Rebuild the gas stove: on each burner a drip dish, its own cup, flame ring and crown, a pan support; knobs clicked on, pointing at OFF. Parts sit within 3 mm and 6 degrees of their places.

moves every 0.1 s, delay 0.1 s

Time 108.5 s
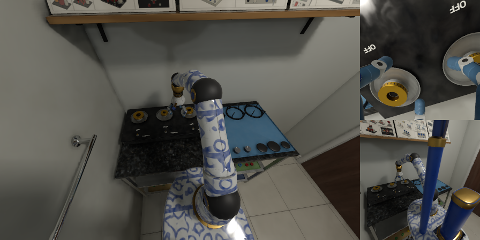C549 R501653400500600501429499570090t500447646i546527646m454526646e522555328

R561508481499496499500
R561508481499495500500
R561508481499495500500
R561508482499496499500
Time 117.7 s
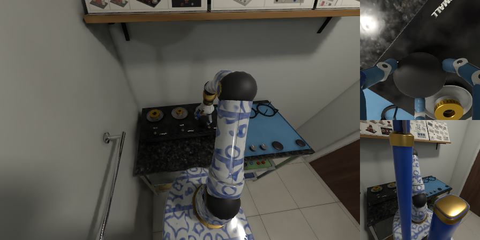C549 R533655390500600500468500595074t500455647i539522646m462522646e533548320

R438492518501511500500
R439492518501512500500
R438493518501512501500
R438493518500511501500
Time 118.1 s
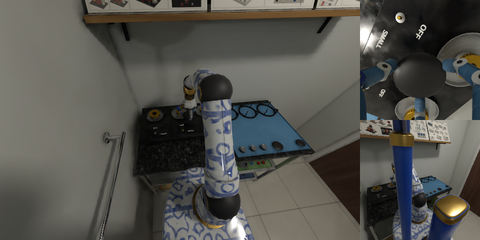C549 R505652397500600500485500599074t500455647i539522646m462522646e520553325

R439493518500511501500
R438494518501512500500
R438495518501512500500
R441497518501511501500
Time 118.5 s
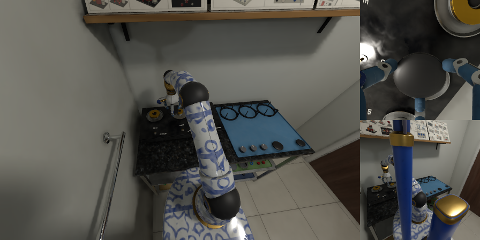C549 R478650405501600499502501600074t500455647i539522646m462522646e506565331

R449502516501509501500
R458506513501506501500
R473511508501503501500
R488513504
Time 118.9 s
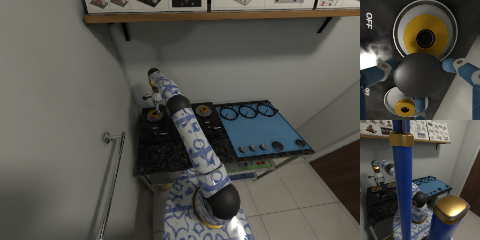C549 R460652409501600499512501599074t500455647i539522646m462522646e496583337

R497507502
hold
hold
hold
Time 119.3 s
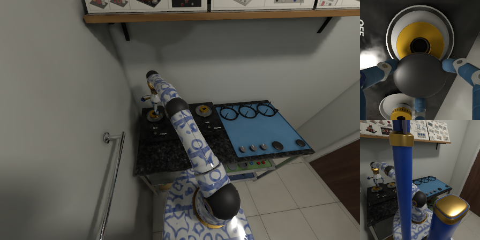C549 R459654410500600500512500599074t500455647i539522646m462522646e495584337

hold
R491502496
R481504492
R480505492
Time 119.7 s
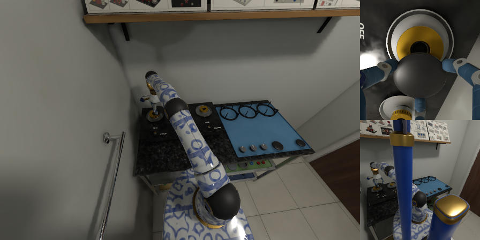C549 R455655408500600500512500599074t500455647i539522646m462522646e493585337

R485504494
R491505496
R494505497
R497506498
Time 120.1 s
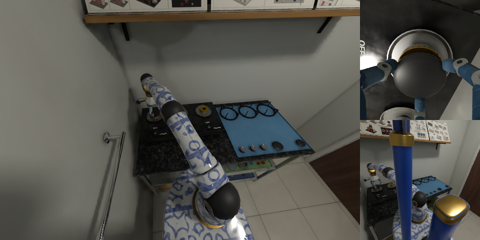C549 R450658406500600500512500599074t500455647i539522646m462522646e491587336

R499506500
R500506500
R500506500
hold
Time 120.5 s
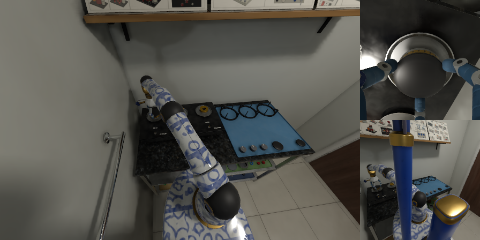C549 R450661406500600500512500599074t500455647i539522646m462522646e491588336

hold
Rt500509498i490492498m509493498
Rt500503500i497497500m503498500
Rt500499500i501500500m499500500
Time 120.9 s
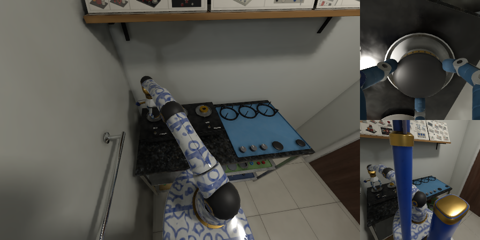C549 R450661406500600500512500599074t500454646i539522646m462522646e491588336

Rt500499500i501501500m499501500
Rt500498500i501501500m499501500
R500498500t500498500i502501500m498501500
R501490500t500495500i505503500m495503500
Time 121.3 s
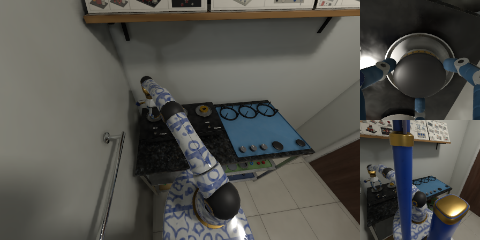C549 R450661406500600500512500599079t500452647i541524647m460523647e491588336

R504483499t500503500i498499500m502498500
R519481495500498500500t500505500i496498500m504497500
R537483491500496500500t500505500i496498500m504497500
R551489487500494500500t500505500i496498500m504498500
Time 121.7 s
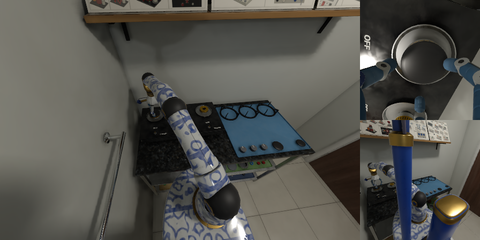C549 R458653405500600500509500600074t500455647i539523647m461522647e496575333

R559497485500492499500i496498500m504498500
R561502485499491499500t500508498i491494498m510495498
R562504485499491499500t500501500i499499500m501499500
R562505485499491499500i501500500m499501500
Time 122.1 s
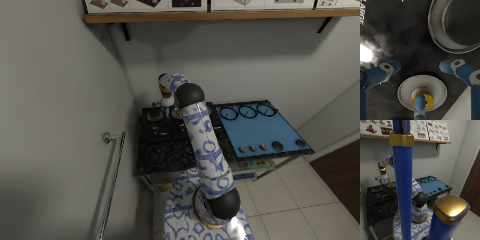C549 R484654399500600501497499600061t500461646i533519646m468518646e510558327

R561505484499491499500i503502501
R561506485499491500500t500499500
R561506485499491500500
R561506486499492499500
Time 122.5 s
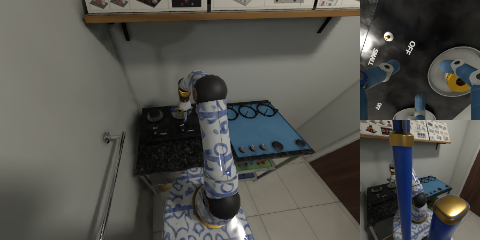C549 R511656392499600501483499599067t500458646i536521647m465521646e523551322

R558505486499492499500
R551504488499493499500
R542504490499495499500
R530503493
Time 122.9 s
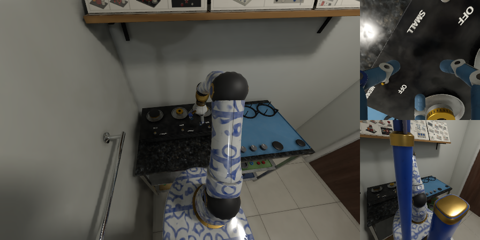C549 R533658387500600500473500596067t500458646i536521647m465521646e533548320

R520502495500499500500
R510501497
hold
hold
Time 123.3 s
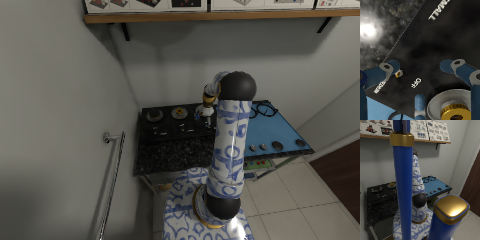C549 R539659386500600501472499596067t500458646i536521647m465521646e535547319

hold
hold
B500494500
B500483500
